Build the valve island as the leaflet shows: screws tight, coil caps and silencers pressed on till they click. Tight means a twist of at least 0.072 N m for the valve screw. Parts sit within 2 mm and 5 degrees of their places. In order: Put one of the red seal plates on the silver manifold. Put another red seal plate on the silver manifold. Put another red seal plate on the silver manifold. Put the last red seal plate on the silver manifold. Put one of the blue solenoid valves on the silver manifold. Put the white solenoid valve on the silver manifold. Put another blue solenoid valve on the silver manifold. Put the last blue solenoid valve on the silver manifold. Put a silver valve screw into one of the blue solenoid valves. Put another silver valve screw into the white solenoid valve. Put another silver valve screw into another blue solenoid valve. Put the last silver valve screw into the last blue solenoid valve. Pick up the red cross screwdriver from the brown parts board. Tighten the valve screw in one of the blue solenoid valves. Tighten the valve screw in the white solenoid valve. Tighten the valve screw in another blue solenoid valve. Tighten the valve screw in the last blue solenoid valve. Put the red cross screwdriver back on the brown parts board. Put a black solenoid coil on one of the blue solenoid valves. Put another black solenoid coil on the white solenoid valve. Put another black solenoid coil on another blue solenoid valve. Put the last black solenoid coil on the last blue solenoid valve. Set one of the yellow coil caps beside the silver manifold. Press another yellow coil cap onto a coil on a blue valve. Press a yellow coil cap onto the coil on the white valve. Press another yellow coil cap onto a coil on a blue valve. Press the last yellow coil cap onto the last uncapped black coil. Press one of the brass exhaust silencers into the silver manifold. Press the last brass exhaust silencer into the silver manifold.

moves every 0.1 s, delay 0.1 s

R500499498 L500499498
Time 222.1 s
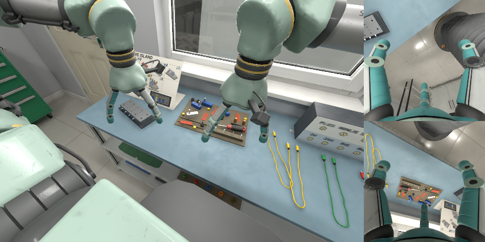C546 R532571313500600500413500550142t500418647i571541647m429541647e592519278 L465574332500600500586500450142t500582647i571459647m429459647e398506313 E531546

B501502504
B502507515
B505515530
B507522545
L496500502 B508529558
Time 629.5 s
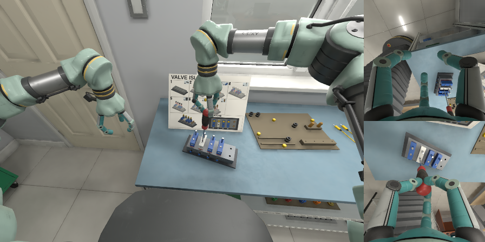C546 R523591349512599491588485455013t500487644i511501642m488516645e574524314 L439604342500600500480500598062t500539647i534481646m466480646e382554302 E505546

R501500499500493500500t500506498i496502499m508488495
R501499498500487500500t500504499i499503501m505490497
R501497498500488500500t500502499i501504501m504492497
R501496498t500501500i502504502m502493499
Rt499500500i503503502m500495499
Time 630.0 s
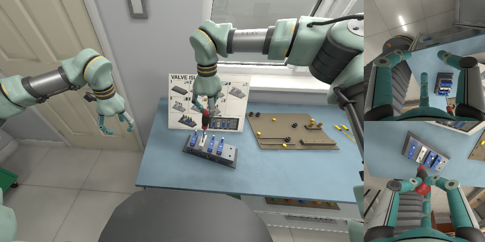C546 R523591349513599492593485465014t500486645i512502643m487515646e573523313 L439604342500600500480500598062t500539647i534481646m466480646e382554302 E505546

Rt500499501i503505502
Rt500499500m499497499
Ri502504501m499497500
Ri502502501
R501497498500497500500t500502499i499500500m503498499
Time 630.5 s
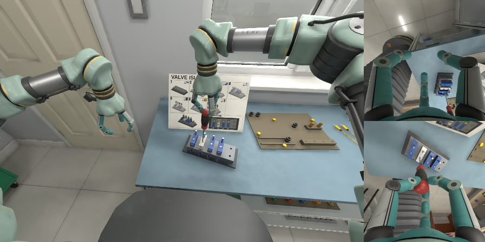C546 R523590349513599492593485466019t500483646i515508645m485512646e573523313 L439604342500600500480500598062t500539647i534481646m466480646e382554302 E505546

R502495497500484500500t500504499i497498499m505498498
R503493496500467500500i496498498m506498498
R507494493500452500500m504497498
R510495491500444500500t500502499i500499500m502497499
R514497490501440500500i502501501m500497499
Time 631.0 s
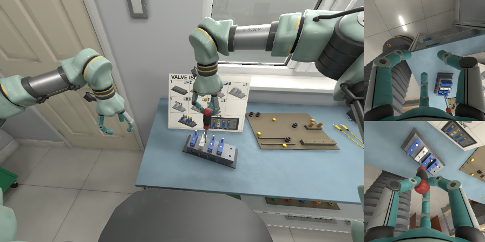C546 R524589348515599497599485499016t500484646i512507644m487513646e574520312 L439604342500600500480500598062t500539647i534481646m466480646e382554302 E505546

R516498489500438500500t500501500m499497500
R517498489500438500500i502502501
R515499490500438500500t500501500i502501501
R513499491500438500500t500501500m500498500
R510499492500440500500
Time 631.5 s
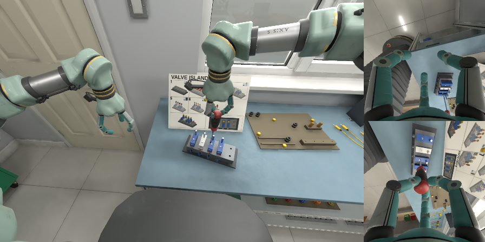C546 R530588345511599510557485581019t500483647i515509645m485512647e586516306 L439604342500600500480500598062t500539647i534481646m466480646e382554302 E505546

R507498494500449500500
R504498496500461500500
R502498498500477500500t500500499i501501500
hold
R501499499500497500500
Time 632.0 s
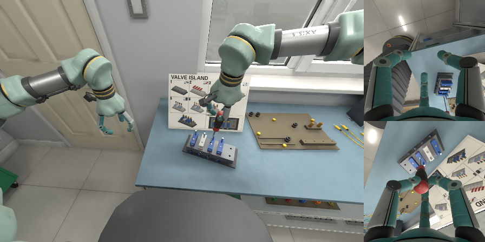C546 R533588343501599515488485598020t500483647i515509646m484511647e594516303 L439604342500600500480500598062t500539647i534481646m466480646e382554302 E505546

Rt500501500
hold
Rt500502500i499499500m503499499
R500498499m502499499
R498497501499500498500
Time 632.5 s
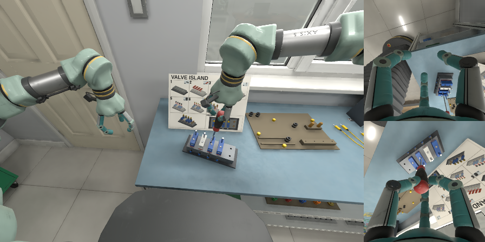C546 R533588343500599515485485598020t500483647i516509646m485511647e594517302 L439604342500600500480500598062t500539647i534481646m466480646e382554302 E505546

R495497503498500497500m501498499
R494497504497500496500i501501500m500498499
R494498504497500495500
R496498504497500495500t500501500
R496499503497500496500
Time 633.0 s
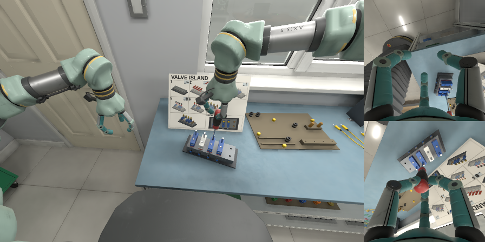C546 R531588345506599511485490598020t500483647i516509646m484511647e589515304 L439604342500600500480500598062t500539647i534481646m466480646e382554302 E505546

R498499502
R500499500499500499500
hold
hold
hold
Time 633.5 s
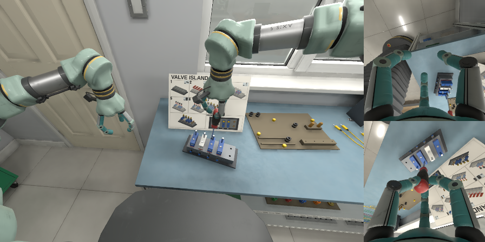C546 R530588346509599508485493599020t500483647i516510646m484511646e585515306 L439604342500600500480500598062t500539647i534481646m466480646e382554302 E505546

R501498500499500500500
R502498501498500501500
R504497500497500502500
R504497499497500502500
R504497497497500502500
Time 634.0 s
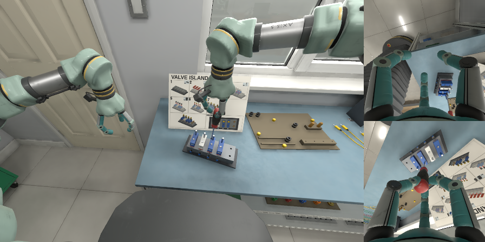C546 R530588346508600506485496599020t500483647i516510646m484511646e585515306 L439604342500600500480500598062t500539647i534481646m466480646e382554302 E505546

R503498496
R503498496498500502500
R503498496497500502500
R504498497497500502500
R504499497497501502500
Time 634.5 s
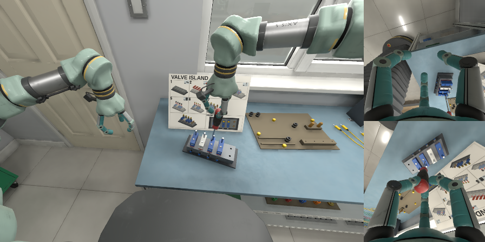C546 R531587345505600502485499599020t500483647i516510646m484511646e587516306 L439604342500600500480500598062t500539647i534481646m466480646e382554302 E505546

R504499499497500502500
hold
R502498500498500501500
hold
hold
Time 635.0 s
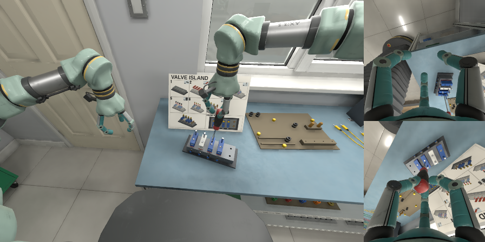C546 R532587345503600497485503599020t500483647i516510646m484510646e588517306 L439604342500600500480500598062t500539647i534481646m466480646e382554302 E505546

hold
hold
R501499498
R501500497
R501500496
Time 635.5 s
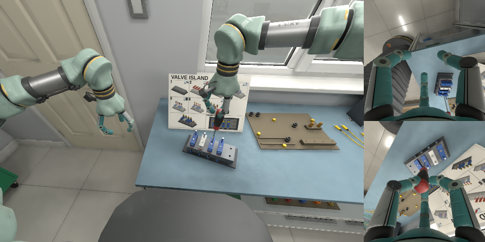C546 R532587345503600497485503599020t500483647i516510646m484510646e588517306 L439604342500600500480500598062t500539647i534481646m466480646e382554302 E505546

R501500496
hold
R501499497
hold
hold
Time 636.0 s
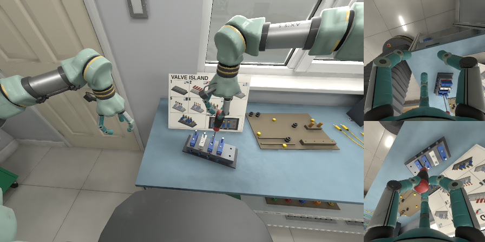C546 R532588344503600497485503599020t500483647i516510646m484510646e588517306 L439604342500600500480500598062t500539647i534481646m466480646e382554302 E505546

R501500498
R501501499
R501502499
Rt500500499
hold
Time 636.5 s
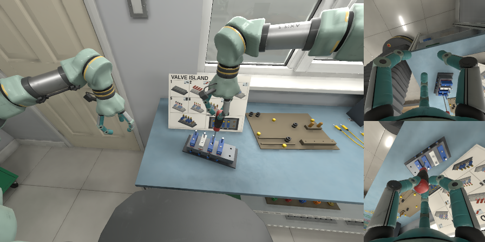C546 R532588344503600497485503599020t500483647i516510646m484510646e588517306 L439604342500600500480500598062t500539647i534481646m466480646e382554302 E505546

R501501498
hold
Rt500502499i498498499m503500499
Rt500503499i496498499m505499499
Rt500503499i496497499m505499499
Rt500503499i497498499
Rt500502499i500500501m502498499
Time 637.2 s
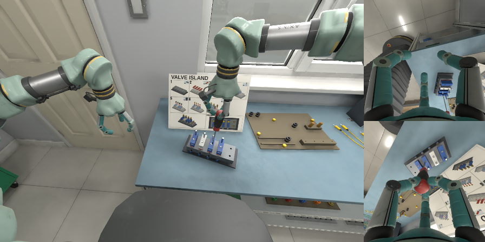C546 R532588344503600497485503599016t500484646i513508645m487511646e588517306 L439604342500600500480500598062t500539647i534481646m466480646e382554302 E505546

R501499499t500501500i502501501m500498500
R501497499i502502501m499498500
R501496499i502501500m498498500
R500496499t500501500i502501500
Rm499498500
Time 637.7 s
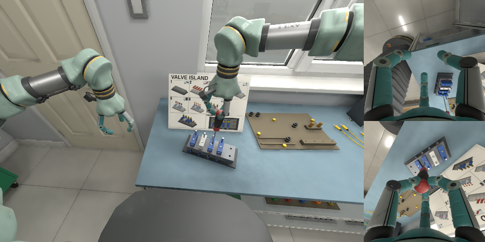C546 R532588344503600497485503599018t500483646i514508646m486511646e588517306 L439604342500600500480500598062t500539647i534481646m466480646e382554302 E505546

hold
R500498499t500500499i501501501
hold
R499498500
Rt500501500
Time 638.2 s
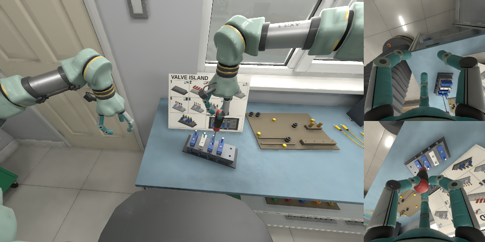C546 R532588344503600497485503599020t500483646i516509646m484510646e588517306 L439604342500600500480500598062t500539647i534481646m466480646e382554302 E505546

Rt500502500i498499499m503499499
Ri497498499m504499499
Rm503499499
Ri499500500
Ri501500500m501498499
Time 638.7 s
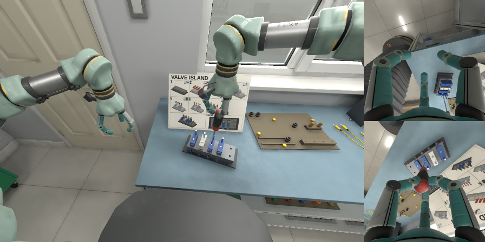C546 R532587344503600497485503599018t500483646i514508646m486511646e588517306 L439604342500600500480500598062t500539647i534481646m466480646e382554302 E505546

Rm500498500
hold
Rt500501500i501501501
hold
hold
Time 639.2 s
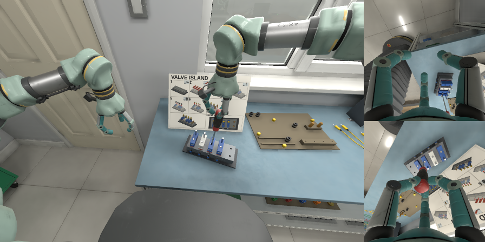C546 R532588344503600497485503599019t500483646i515508646m485511647e588517306 L439604342500600500480500598062t500539647i534481646m466480646e382554302 E505546

hold
R502499499m500499500
hold
R502499500
hold
